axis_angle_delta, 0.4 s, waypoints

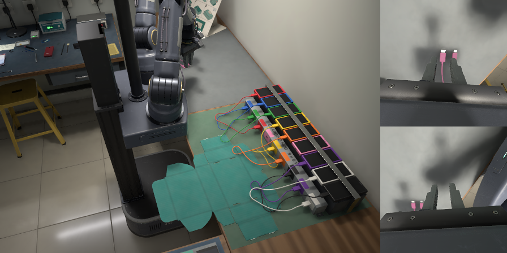R 260 180 133, 0 0 -100, -86 -51 0, 23. L 318 342 83, -1 -1 -100, -94 -34 1, 26. Base. Camera -100 -1078 998, 20 68 -71, 96 -29 -2

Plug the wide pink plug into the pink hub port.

right position: -0.5 1.9 -0.1; rotation: 0.52 0.51 -0.68 0.5
left position: -0.3 0.9 -1.7; rotation: 0.48 0.18 -0.86 0.4
base: 0.0 0.0 0.0
